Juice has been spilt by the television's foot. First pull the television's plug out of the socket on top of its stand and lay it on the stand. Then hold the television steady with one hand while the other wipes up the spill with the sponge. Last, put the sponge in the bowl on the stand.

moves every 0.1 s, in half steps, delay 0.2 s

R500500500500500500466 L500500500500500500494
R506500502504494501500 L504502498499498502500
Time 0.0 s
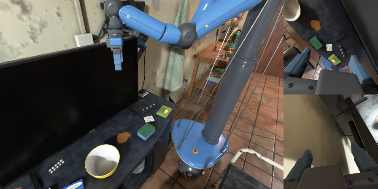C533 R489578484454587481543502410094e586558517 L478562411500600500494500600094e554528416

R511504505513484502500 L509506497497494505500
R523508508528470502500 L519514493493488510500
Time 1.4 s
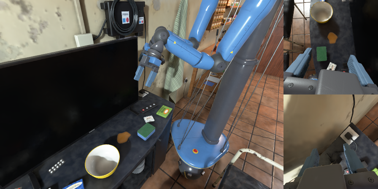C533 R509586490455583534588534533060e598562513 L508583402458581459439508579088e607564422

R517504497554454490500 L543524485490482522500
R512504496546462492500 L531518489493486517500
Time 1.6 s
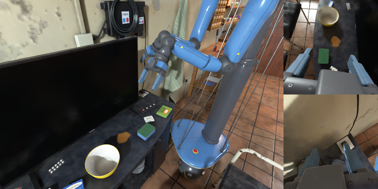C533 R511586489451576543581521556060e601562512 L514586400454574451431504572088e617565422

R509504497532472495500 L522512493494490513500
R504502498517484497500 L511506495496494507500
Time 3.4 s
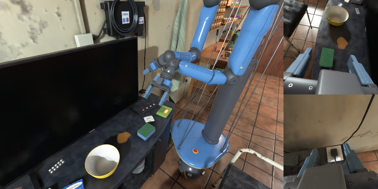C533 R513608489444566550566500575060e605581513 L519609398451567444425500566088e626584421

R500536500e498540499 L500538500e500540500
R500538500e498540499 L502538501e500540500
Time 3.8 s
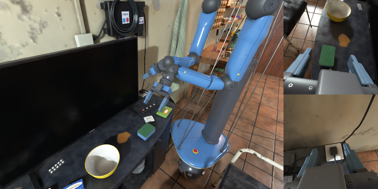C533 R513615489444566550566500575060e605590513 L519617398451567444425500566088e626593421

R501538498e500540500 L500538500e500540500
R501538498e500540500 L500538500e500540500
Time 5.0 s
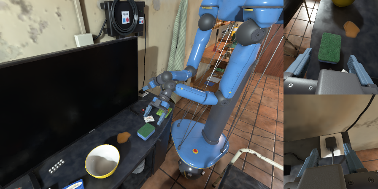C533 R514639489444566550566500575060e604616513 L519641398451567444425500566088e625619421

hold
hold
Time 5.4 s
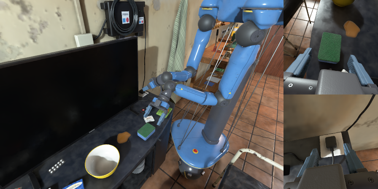C533 R513640489443566550566500575060e604616513 L519641398451567444425500566088e625618421

R463536531
R462542532
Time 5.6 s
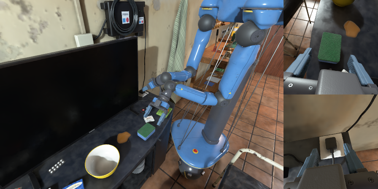C533 R509643492444566550566500575060e604616513 L519641398451567444425500566088e625618421

R469536525
R482526517
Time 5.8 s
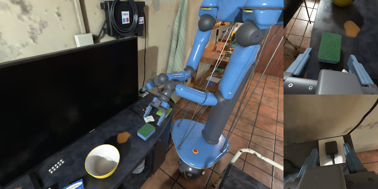C533 R506647495444566550566500575060e602615514 L519641398451567444425500566088e625618421

R493512507
R499504502
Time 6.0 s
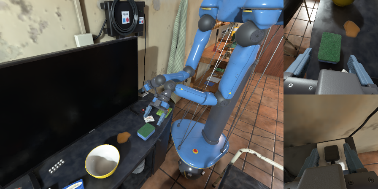C533 R504650497444566550566500575060e602615514 L519641398451567444425500566088e625618421

hold
hold
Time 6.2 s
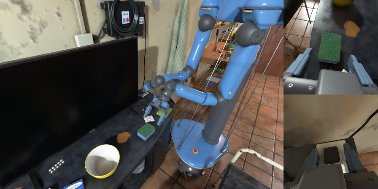C533 R503651497444566550566500575060e602615514 L519641398451567444425500566088e625618421

R500500500500500500460
R500500500500500500460
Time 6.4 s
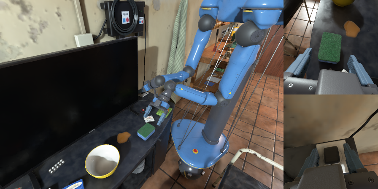C533 R503651497443566550566500575060e602615514 L519641398451567444425500566088e625618421

R500498500500500500460
R500498500500500500460
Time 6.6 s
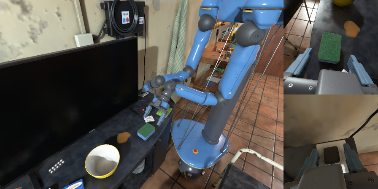C533 R503651497444566550566500575053e602615514 L519641398451567444425500566088e625618421

R500500500500500500462
hold
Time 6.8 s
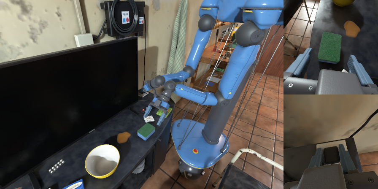C533 R503651497444566550566500575035e602615514 L519641398451567444425500566088e625618421

R500498500
R501494498
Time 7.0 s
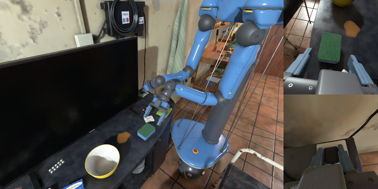C533 R503651497444566550566500575035e602615514 L519641398451567444425500566088e625618421

R501486498
R502476497
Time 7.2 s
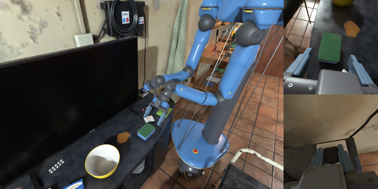C533 R503651497444566550566500575035e602615514 L519642398451567444425500566088e625619421

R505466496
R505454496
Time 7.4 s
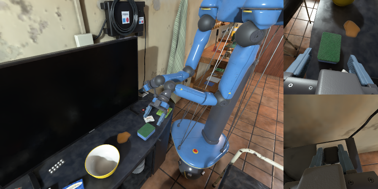C533 R503650497444567549566499575035e602615514 L518642398451567444425500566088e625619421

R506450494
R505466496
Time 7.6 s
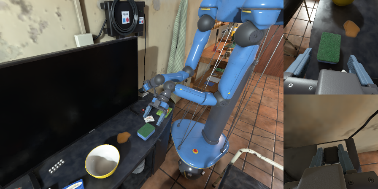C533 R503646497444566550566500575035e601615514 L518642398451567444425500566088e625618421

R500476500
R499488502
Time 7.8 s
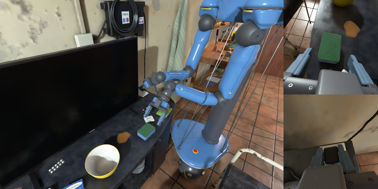C533 R504641496443566550566500575036e601615514 L519641398451567444425500566088e625618421

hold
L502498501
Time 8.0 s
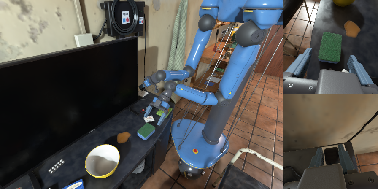C533 R504640497443566550566500575036e601615514 L519642398451567444425500566088e625618421

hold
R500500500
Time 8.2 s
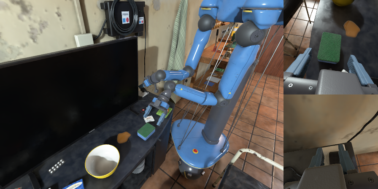C533 R504640497444566550566500575036e601615514 L519641398451567444425500566088e625618421

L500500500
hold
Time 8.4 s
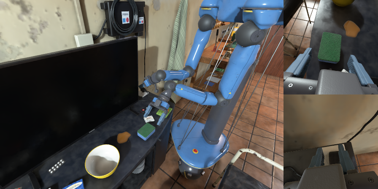C533 R504640497443566550566500575036e601615514 L519641398451567444425500566088e625618421

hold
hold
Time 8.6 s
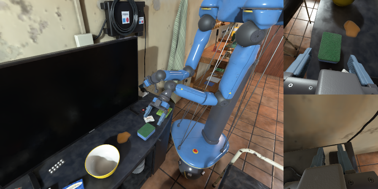C533 R504640497444566550566500575018e601615514 L519641398451567444425500566088e625618421

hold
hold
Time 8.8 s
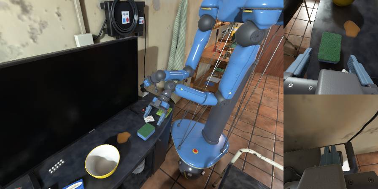C533 R504640497444566550566500575000e601615514 L519641398451567444425500566088e625618421

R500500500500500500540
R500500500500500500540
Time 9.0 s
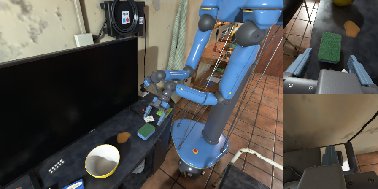C533 R504640497444566550566500575000e601615514 L519641398451567444425500566088e625618421

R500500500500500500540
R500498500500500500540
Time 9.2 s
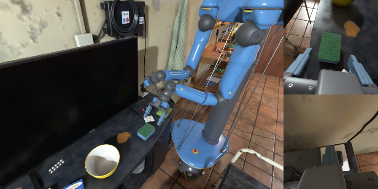C533 R504640497444566550566500575000e601615514 L519641398451567444425500566088e625618421

R500498500500500500540
R500500500500500500540
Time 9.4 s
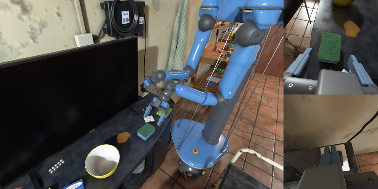C533 R504640497444566550566500575018e601615514 L519641398451567444425500566088e625618421

R500500500500500500532
hold
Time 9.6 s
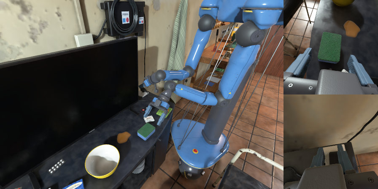C533 R504640497444566550566500575047e601615514 L519641398451567444425500566088e625618421

hold
hold
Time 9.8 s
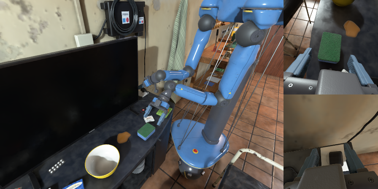C533 R504640497444566550566500575064e601615514 L519641398451567444425500566088e625618421

R503500499
R511506502498504499500
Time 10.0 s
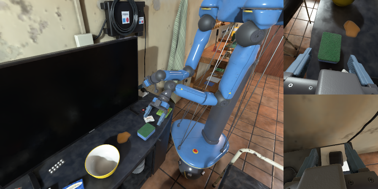C533 R504640497444566550566500575064e601615514 L519641398451567444425500566088e625618421

R515512503497510498500
R509520504497512498500
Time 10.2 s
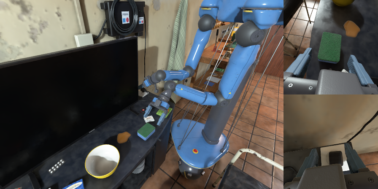C533 R505641497445567550568500574064e601615514 L519641398451567444425500566088e625618421

R504526505498510496500
R499526504
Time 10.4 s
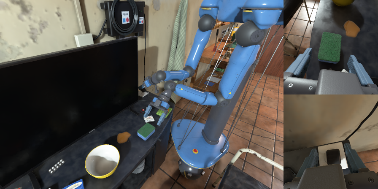C533 R506643497447567552570500571064e601615513 L519641398451567444425500566088e625618421

R499518502
R499510502
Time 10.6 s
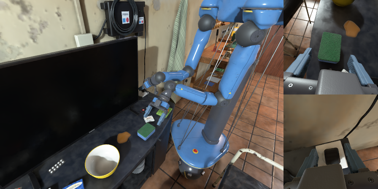C533 R506646498449568553572500570064e600615513 L519641398451567444425500566088e625618421

hold
hold
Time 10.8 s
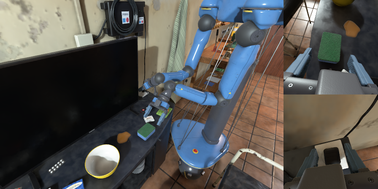C533 R506647498449568553572500570064e600615513 L519641398451567444425500566088e625618421

hold
hold
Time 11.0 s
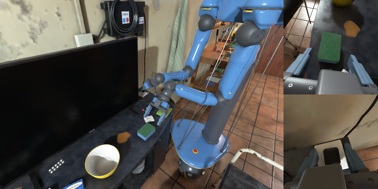C533 R506647498449568553572500570064e600615513 L519641398451567444425500566088e625618421

R503498499
hold
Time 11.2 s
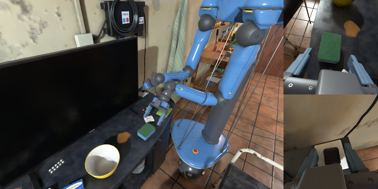C533 R506647498449568553572500570064e600615513 L519641398451567444425500566088e625618421

hold
R500498500500500500460
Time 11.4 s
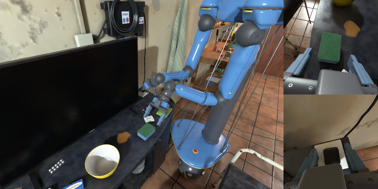C533 R506647498449568553572500570064e600615513 L519641398451567444425500566088e625618421

R500498500500500500460
R500500500500500500460
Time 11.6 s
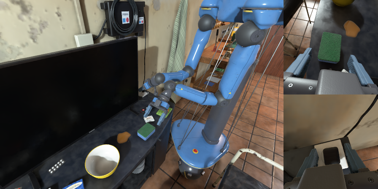C533 R506647498449568553572500570064e600615513 L519641398451567444425500566088e625618421

hold
R500500500500500500460
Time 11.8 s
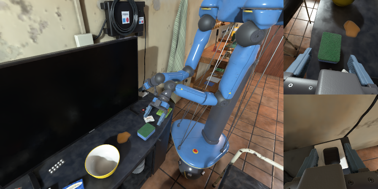C533 R506647498449568553572500570057e600615513 L519641398451567444425500566088e625618421

R500498500500500500460
R500498500500500500490
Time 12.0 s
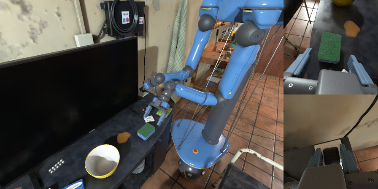C533 R506647498449568553572500570035e600615513 L519641398451567444425500566088e625618421

R500494500499500502490
R500486500499500502490
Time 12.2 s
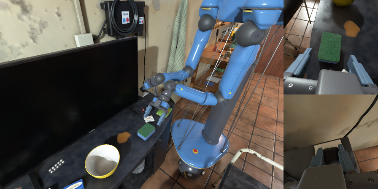C533 R506647498449568553572500570035e600615513 L519641398451567444425500566088e625618421

R502480501500500500500
R502478501
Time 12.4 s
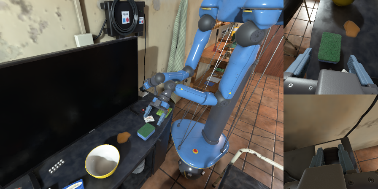C533 R506646498449568552572500570035e601615513 L519641398451567444425500566088e625618421

R500484500
hold
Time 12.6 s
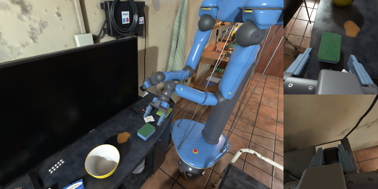C533 R506643498449568552572500570035e600615513 L519641398451567444425500566088e625618421

R500498500
hold
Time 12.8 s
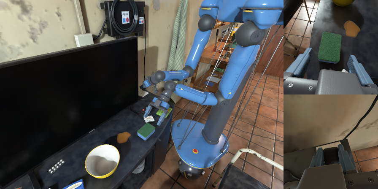C533 R506642498449568552572500570035e600615513 L519641398451567444425500566088e625618421

hold
hold
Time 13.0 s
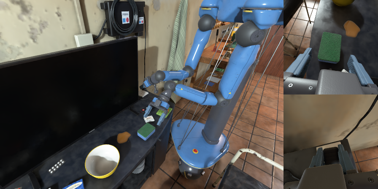C533 R506642498449568552572500570035e600615513 L519641398451567444425500566088e625618421

R511498483 L494508491
R524498463 L486516481
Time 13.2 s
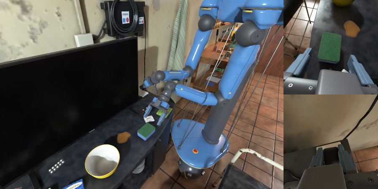C533 R506642497449568552572500570035e600615513 L519642398451567444425500566088e625618421

R537500448 L477526473
R544502438 L472534467
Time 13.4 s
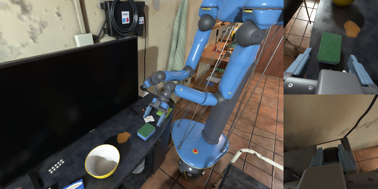C533 R509642494449568552572500570035e601615512 L517643396451567444425500566088e624618421

R542514437 L473534468
R535526447 L479530474
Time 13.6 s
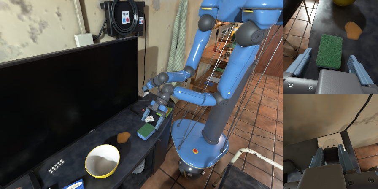C533 R513643487449568552572500570035e602614510 L514647392451567444425500566088e622618421

R523530469 L485524483
R511526488 L491518489
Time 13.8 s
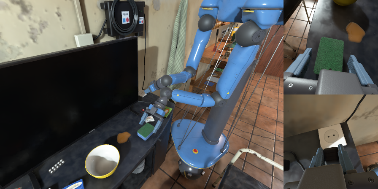C533 R517645481449568553572500570035e602614508 L511651389451567444425500566088e620618421

R502516497 L496510495
hold
